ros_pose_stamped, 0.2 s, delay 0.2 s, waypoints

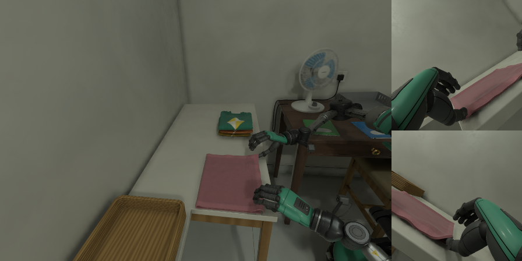R 649 -185 45, 74 27 -61, 60 13 79, 40, tips 15 19 124, 21 74 125, 4 74 125, -12 75 121, -28 76 109. L 648 83 48, 67 -42 -61, -57 23 -79, 40, tips 15 -19 125, 21 -75 126, 4 -75 125, -13 -75 122, -27 -77 110. Base. Camera 744 539 553, 20 -85 -48, -98 -18 -9
right_pose: {position: {x: 0.6490, y: -0.1851, z: 0.0449}, orientation: {x: 0.545, y: 0.713, z: 0.371, w: 0.237}}
right_gripper: {position: 0.0399}
right_thumb: {thumb_x: 0.0150, thumb_y: 0.0194, thumb_z: 0.1244}
right_index: {index_x: 0.0211, index_y: 0.0742, index_z: 0.1253}
right_middle: {middle_x: 0.0041, middle_y: 0.0743, middle_z: 0.1253}
right_ring: {ring_x: -0.0124, ring_y: 0.0747, ring_z: 0.1214}
right_little: {little_x: -0.0278, little_y: 0.0764, little_z: 0.1094}
left_pose: {position: {x: 0.6476, y: 0.0831, z: 0.0476}, orientation: {x: -0.477, y: 0.759, z: -0.400, w: 0.192}}
left_gripper: {position: 0.0401}
left_thumb: {thumb_x: 0.0151, thumb_y: -0.0195, thumb_z: 0.1246}
left_index: {index_x: 0.0208, index_y: -0.0746, index_z: 0.1255}
left_middle: {middle_x: 0.0042, middle_y: -0.0747, middle_z: 0.1253}
left_ring: {ring_x: -0.0130, ring_y: -0.0751, ring_z: 0.1217}
left_little: {little_x: -0.0274, little_y: -0.0767, little_z: 0.1097}
base: {forward: 0.0000, left: 0.0000, turn_left: 0.000}

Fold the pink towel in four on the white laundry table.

right_pose: {position: {x: 0.6142, y: -0.1904, z: 0.0651}, orientation: {x: 0.545, y: 0.714, z: 0.371, w: 0.237}}
right_gripper: {position: 0.0401}
right_thumb: {thumb_x: 0.0151, thumb_y: 0.0191, thumb_z: 0.1245}
right_index: {index_x: 0.0207, index_y: 0.0741, index_z: 0.1249}
right_middle: {middle_x: 0.0042, middle_y: 0.0745, middle_z: 0.1252}
right_ring: {ring_x: -0.0124, ring_y: 0.0749, ring_z: 0.1213}
right_little: {little_x: -0.0278, little_y: 0.0767, little_z: 0.1093}
left_pose: {position: {x: 0.6119, y: 0.0917, z: 0.0668}, orientation: {x: -0.476, y: 0.759, z: -0.400, w: 0.192}}
left_thumb: {thumb_x: 0.0153, thumb_y: -0.0198, thumb_z: 0.1247}
left_index: {index_x: 0.0208, index_y: -0.0747, index_z: 0.1255}
left_middle: {middle_x: 0.0042, middle_y: -0.0747, middle_z: 0.1252}
left_ring: {ring_x: -0.0130, ring_y: -0.0752, ring_z: 0.1217}
left_little: {little_x: -0.0274, little_y: -0.0765, little_z: 0.1097}
base: {forward: 0.0001, left: -0.0004, turn_left: 0.000}
